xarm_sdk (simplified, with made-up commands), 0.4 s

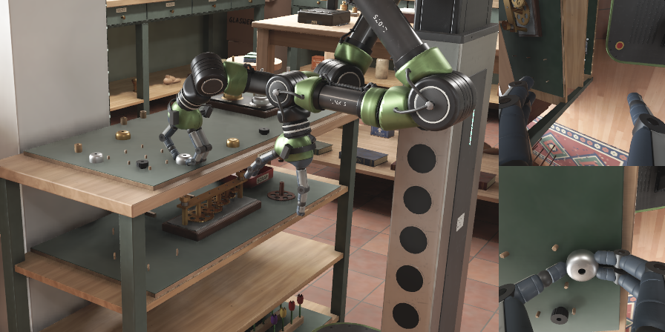R 422 234 12, 1 0 -100, -100 6 -1, 33, tips 0 -26 128, 12 23 130, -12 24 130. L 175 217 -8, 39 -2 -92, -92 5 -39, 126, tips 0 75 145, 12 -74 147, -12 -74 147. Base. Camera -638 1573 565, 52 -80 -31, -83 -55 3
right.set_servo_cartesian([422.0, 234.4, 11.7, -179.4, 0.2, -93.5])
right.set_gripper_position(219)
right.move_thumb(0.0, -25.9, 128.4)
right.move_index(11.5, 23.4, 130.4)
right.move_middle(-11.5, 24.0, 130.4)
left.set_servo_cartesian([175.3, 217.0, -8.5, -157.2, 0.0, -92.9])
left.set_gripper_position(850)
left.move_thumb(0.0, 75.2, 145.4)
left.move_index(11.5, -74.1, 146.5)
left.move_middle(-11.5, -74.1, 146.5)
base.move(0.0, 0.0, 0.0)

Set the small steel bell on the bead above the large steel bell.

right.set_servo_cartesian([424.2, 222.5, 30.0, -179.6, 0.1, -93.7])
right.set_gripper_position(118)
right.move_thumb(0.0, -16.9, 124.7)
right.move_index(11.5, 16.9, 127.7)
right.move_middle(-11.5, 17.6, 127.8)
left.set_servo_cartesian([175.3, 217.1, -8.5, -157.3, 0.1, -92.9])
base.move(-0.1, 0.0, 0.0)
